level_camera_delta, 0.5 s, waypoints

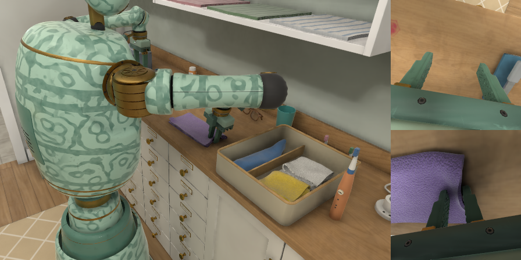R 87 583 977, -13 98 17, 61 21 -76, 22. L -236 433 1359, 0 100 -1, -58 1 82, 70. Base. Camera 600, 2 49 87, 100 -3 0

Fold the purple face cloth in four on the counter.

R498501504502500502494 L500500500
